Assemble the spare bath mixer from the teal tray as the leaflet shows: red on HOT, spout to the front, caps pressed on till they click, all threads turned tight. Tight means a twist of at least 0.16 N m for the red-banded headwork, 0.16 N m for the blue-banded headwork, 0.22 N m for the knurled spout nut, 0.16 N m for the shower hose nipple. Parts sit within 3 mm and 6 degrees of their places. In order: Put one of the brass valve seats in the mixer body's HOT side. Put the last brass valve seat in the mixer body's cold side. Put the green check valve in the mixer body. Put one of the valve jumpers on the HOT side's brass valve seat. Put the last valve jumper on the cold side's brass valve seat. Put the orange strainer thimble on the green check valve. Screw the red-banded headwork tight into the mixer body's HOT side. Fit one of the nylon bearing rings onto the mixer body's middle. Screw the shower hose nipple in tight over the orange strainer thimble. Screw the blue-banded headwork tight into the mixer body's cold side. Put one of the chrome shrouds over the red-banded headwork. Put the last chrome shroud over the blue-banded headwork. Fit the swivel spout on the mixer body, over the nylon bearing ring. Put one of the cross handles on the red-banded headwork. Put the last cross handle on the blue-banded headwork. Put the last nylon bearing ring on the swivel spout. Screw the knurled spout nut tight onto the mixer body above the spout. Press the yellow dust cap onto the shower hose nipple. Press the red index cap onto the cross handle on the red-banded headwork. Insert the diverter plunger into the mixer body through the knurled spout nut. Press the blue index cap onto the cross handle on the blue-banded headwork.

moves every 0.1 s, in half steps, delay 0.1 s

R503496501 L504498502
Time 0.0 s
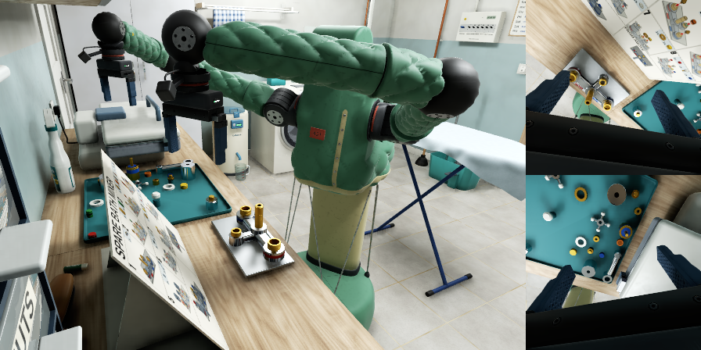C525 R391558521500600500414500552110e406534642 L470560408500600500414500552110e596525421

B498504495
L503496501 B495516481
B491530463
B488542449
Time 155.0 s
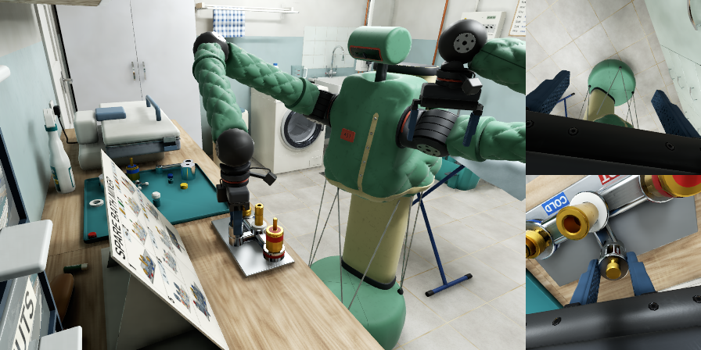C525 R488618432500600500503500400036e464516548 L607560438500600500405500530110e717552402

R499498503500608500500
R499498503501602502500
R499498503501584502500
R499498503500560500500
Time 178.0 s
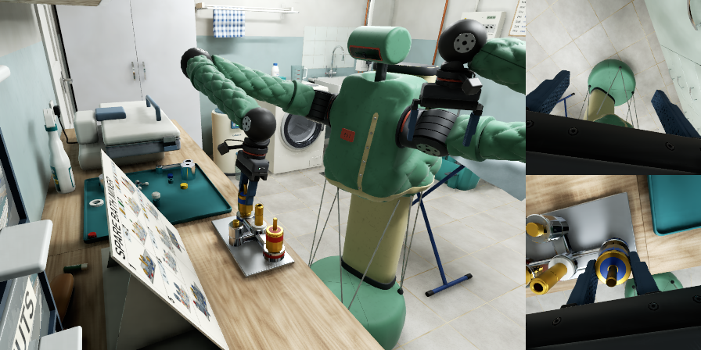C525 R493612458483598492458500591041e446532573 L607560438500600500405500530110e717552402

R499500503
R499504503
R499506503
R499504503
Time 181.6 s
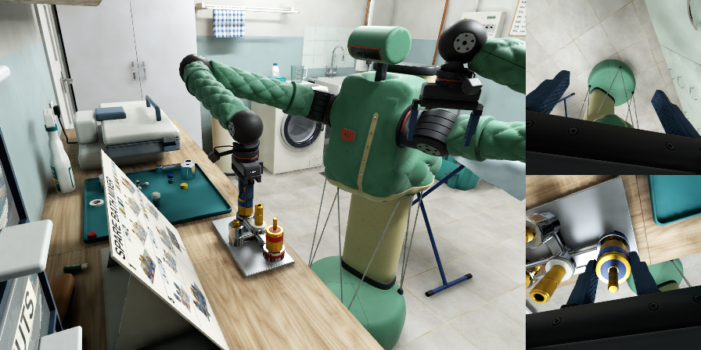C525 R493614459500600500474500596041e444537573 L607560438500600500405500530110e717552402

R499502503500594500500
R499502503500602500500e511478488
R499502503500604500500
R499502503500606500500e513476486
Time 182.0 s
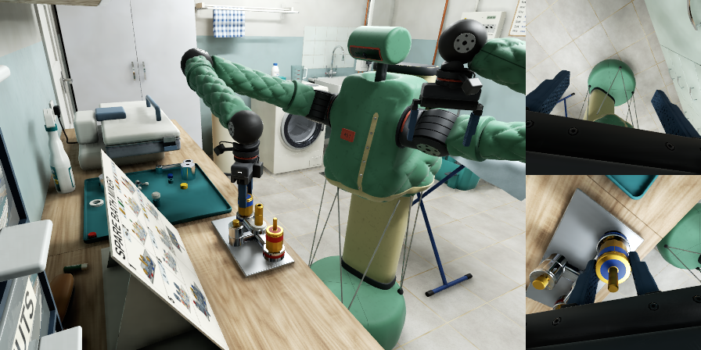C525 R493614458500600500544500590041e446531573 L607560438500600500405500530110e717552402

R499502503500608500500
R499502503500604500500e514476488
R501502504500602500500
R501502504500606500500e515472487
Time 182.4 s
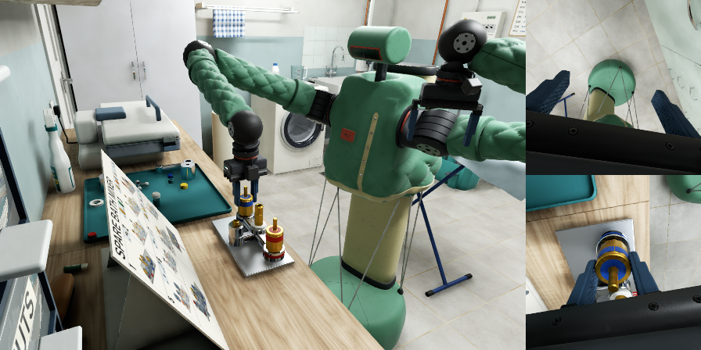C525 R493614458500600500595500531041e449524572 L607560438500600500405500530110e717552402

R501502504500606500500
R501502504500604500500e519470485
R501502504500604500500
R501502504500608500500
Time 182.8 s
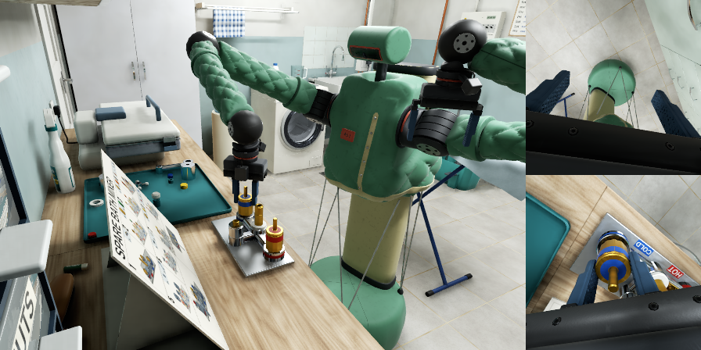C525 R493614458500600500589500455041e453516571 L607560438500600500405500530110e717552402

R501502504500606500500e525466480
R501502504500606500500
R501502504500606500500
R501502504500604500500e532462476
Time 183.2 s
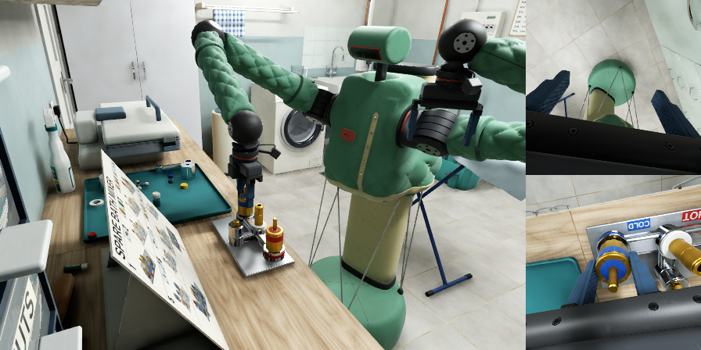C525 R493614458500600500530500405041e459508570 L607560438500600500405500530110e717552402

R502502503500604500500
R502502503500606500500
R502502503500602500500
R501502504500584500500e538466471
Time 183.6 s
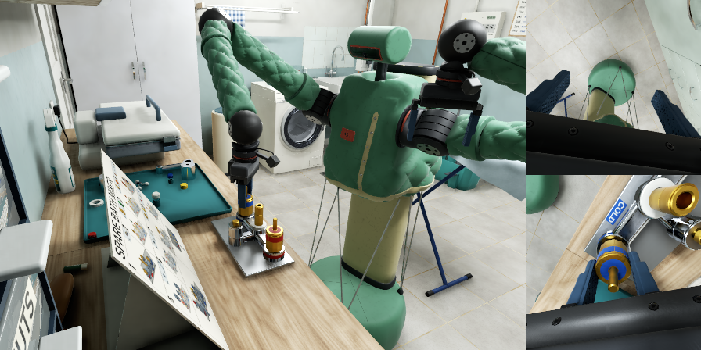C525 R493614459500600500455500411041e467498567 L606560438500600500405500530110e717552402

R499502503500560500500
R499502503501532502500
R499502503501510502500
hold
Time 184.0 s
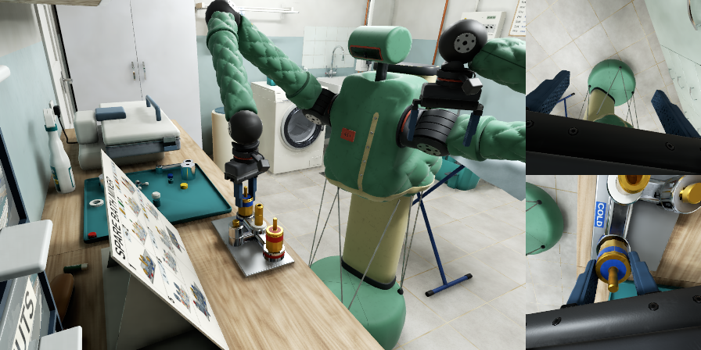C525 R493614459500600500432500427041e471493565 L607560438500600500405500530110e717552402

hold
R501502502500500500510
hold
hold
hold
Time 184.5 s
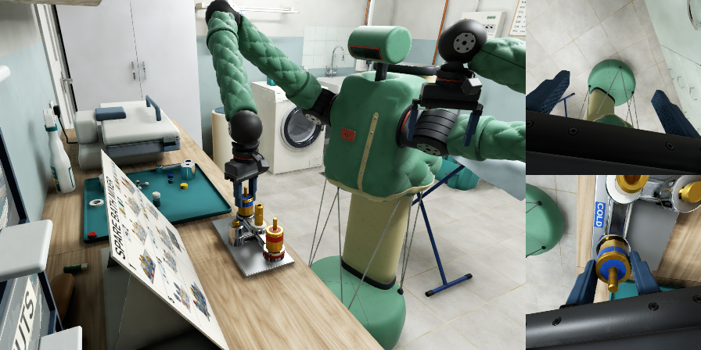C525 R493615458500600500432500427051e471493565 L606560438500600500405500530110e717552402

R501496504500496500500
R501494504500478500500
R501496504500454500500
R499498503500426500500
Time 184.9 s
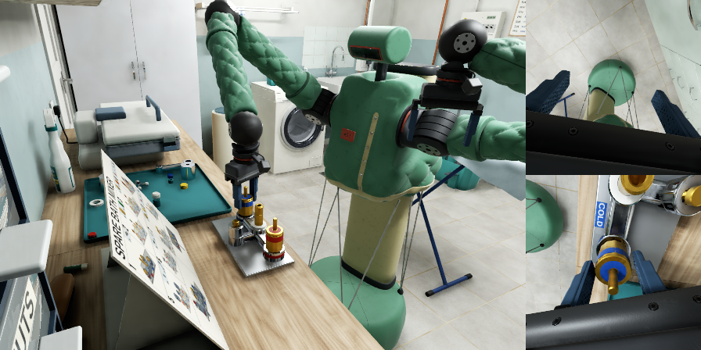C525 R493614459500600500441500419051e469495566 L607560438500600500405500530110e717552402

R499498503500404500500
R499498503498396501500
R501498502498394501500
R502496503500396500500e468552500
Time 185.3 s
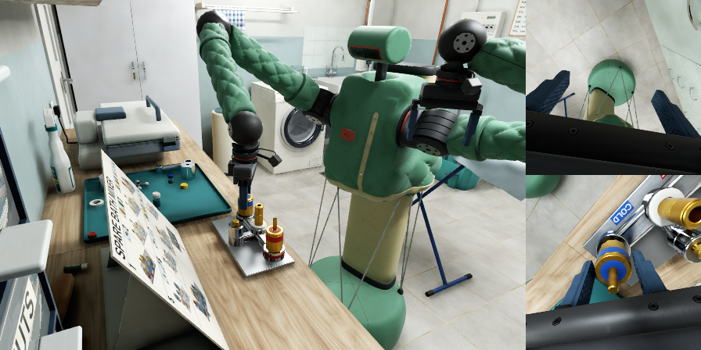C525 R493615459500600500508500400051e460506569 L606560438500600500405500530110e717552402

R501496504500396500500
R501498502500394500500e472550498
R499500503500394500500
R499498503500394500500e476548497
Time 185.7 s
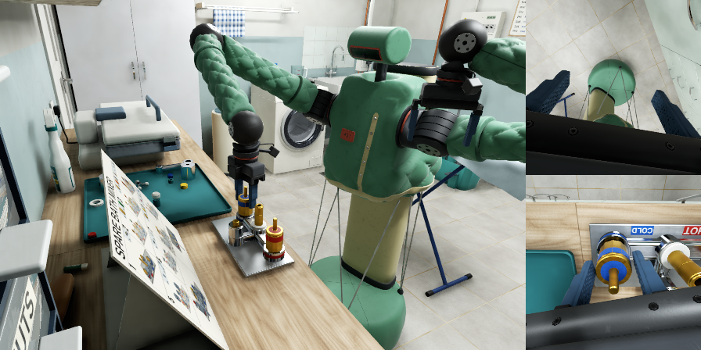C525 R493614458500600500577500436051e454515571 L607560438500600500405500530110e717552402

R499496503500394500500
R501496502500394500500e481544494
R499498503500394500500
R502498503500396500500e484540494
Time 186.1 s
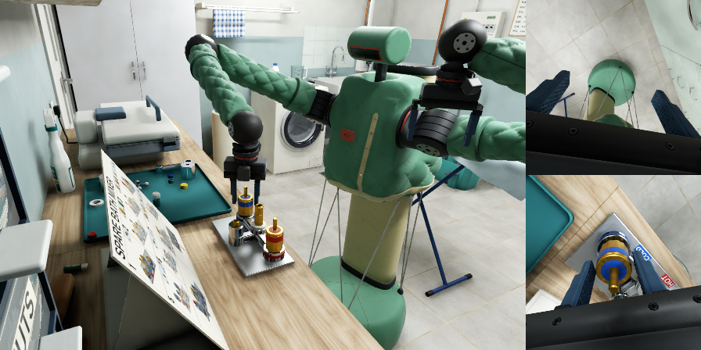C525 R493614459499600500599501510051e450524572 L606560438500600500405500530110e717552402

R502498503500392500500
R499496503500396500500e487536492
R499498503502396499500
R499496503500394500500e490534492
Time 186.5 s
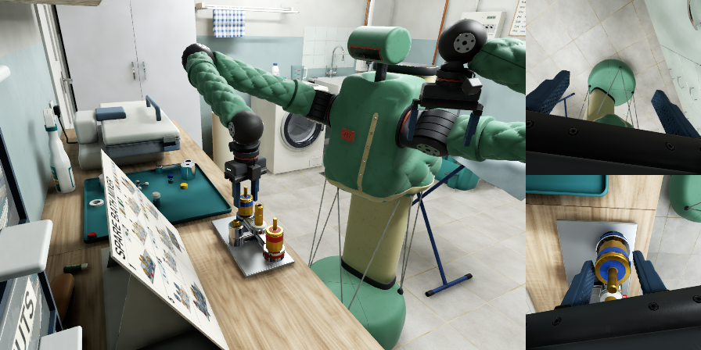C525 R493614459500600500562500578051e446531573 L606560438500600500405500530110e717552402

R499500503500394500500
R501496502500394500500e490534492
R501498502500394500500
R499496503500394500500e493530493
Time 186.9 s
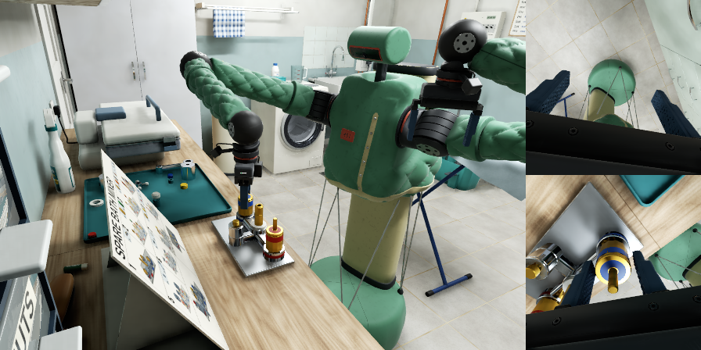C525 R493614458500600500487500599051e444537573 L606560438500600500405500530110e717552402

R501498504500394500500
R501496502500394500500e494528492
R499498503500394500500
R499498503500396500500e494526492
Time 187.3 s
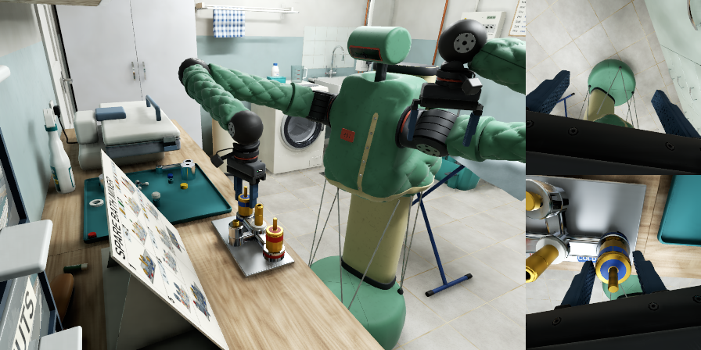C525 R493614458500600500419500559051e443542574 L606560438500600500405500530110e717552402

R501498504500400500500
R501496502500418500500
R501498502500438500500
R501496502500470500500
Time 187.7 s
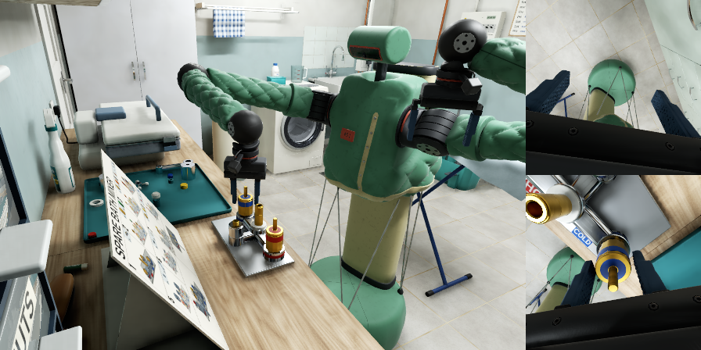C525 R493614459500600500400500495051e441547574 L607560438500600500405500530110e717552402

R501498504500490500500
hold
hold
R499496503500502500460
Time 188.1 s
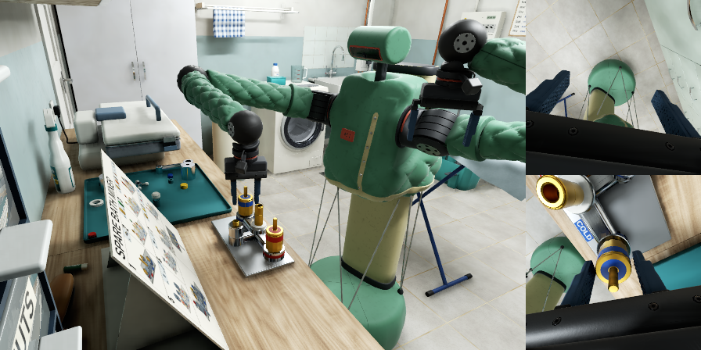C525 R493614459500600500401500486051e441547574 L607560438500600500405500530110e717552402

R499496503500500500460
R501498502500500500460
R501498502500500500490
R501498502500504500490e503498491
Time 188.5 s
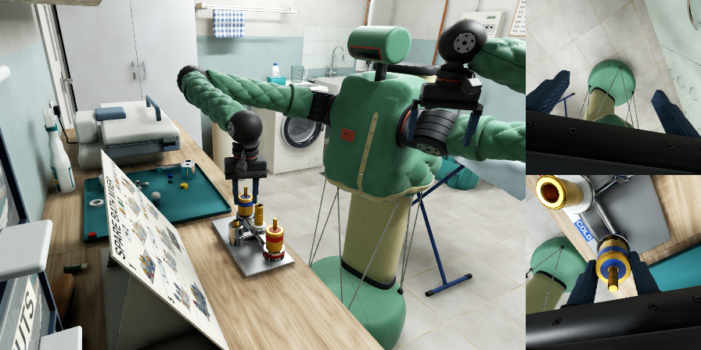C525 R493614459500600500401500486041e441547574 L607560438500600500405500530110e717552402

R501498502500522500490e505494489
R501498502500546500500
R501498502500574500500
R499498503500594500500e506486491
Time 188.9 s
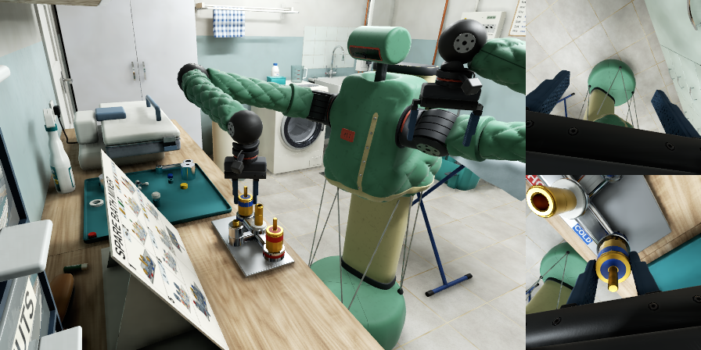C525 R493614459500600500401500510041e442545574 L607560438500600500405500530110e717552402

R499498503500606500500
R499498503500606500500e509480489
R499498503500604500500
R499498503500604500500
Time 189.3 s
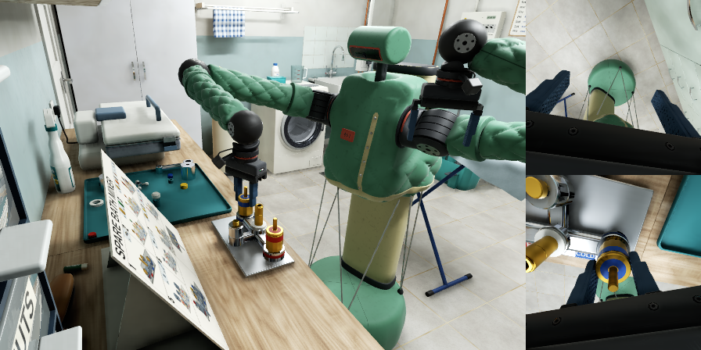C525 R493614459500600500437500578041e444539574 L607560438500600500405500530110e717552402

R499498503500604500500e509480489
R499498503500606500500
R499498503500606500500e511478488
R499498503500608500500
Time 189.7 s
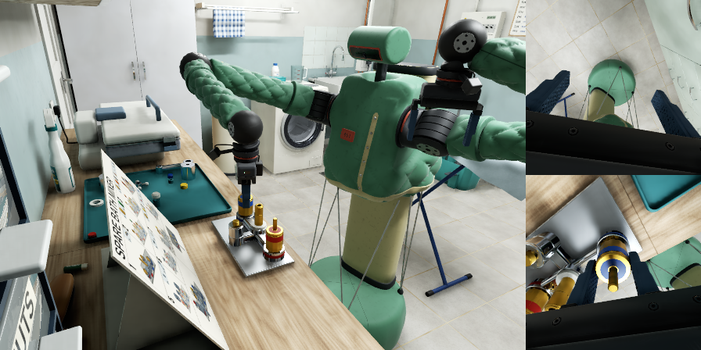C525 R493614458500600500511500599041e445534573 L607560438500600500405500530110e717552402

R499498503500608500500e513476486
R499498503500606500500
R499498503500604500500e514474488
R501498504500606500500
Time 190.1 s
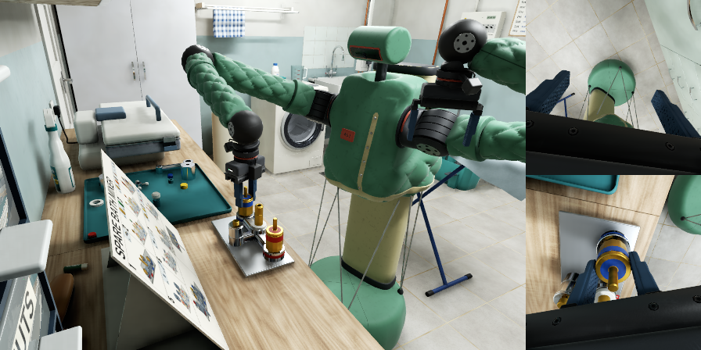C525 R493614458500600500579500561041e448527573 L607560438500600500405500530110e717552402

R501498504500604500500e517472486
R501498504500604500500
R501498504500606500500e519470485
R501498504500608500500
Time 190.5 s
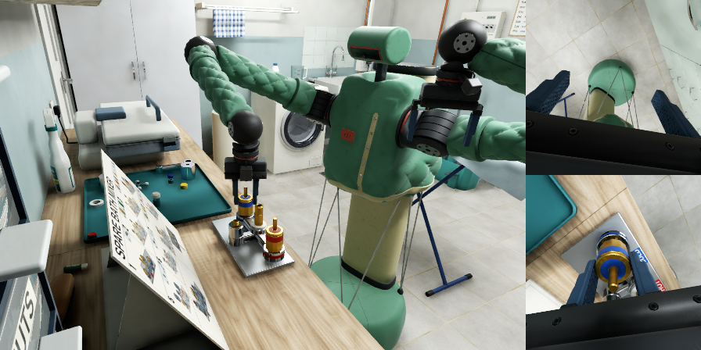C525 R493614458500600500599500485041e452519572 L607560437500600500405500530110e717552402

R501498504500606500500e522468482
R501498504500606500500
R501498504500606500500e525464480
R501498504500606500500
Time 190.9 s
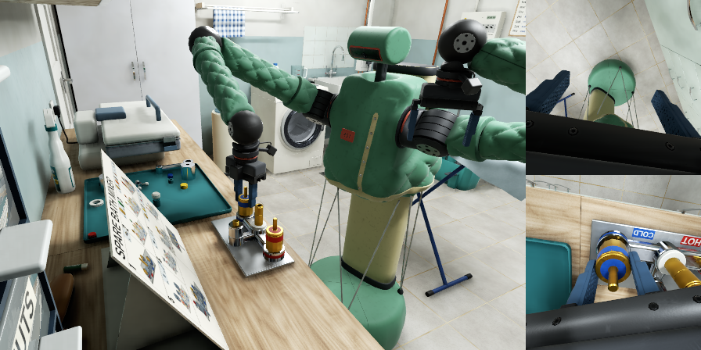C525 R493614458500600500558500419041e457511570 L607560438500600500405500530110e717552402

R502498503500606500500e531462478
R502498503500604500500
R502498503500604500500
R502498503500600500500e539460473
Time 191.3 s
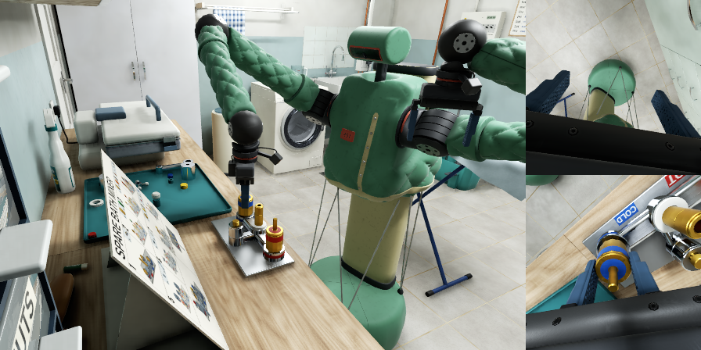C525 R493614459500600500482500402041e464501568 L606560438500600500405500530110e717552402

R502498503500582500500
R501498502500560500500
R501498502500532500500
hold
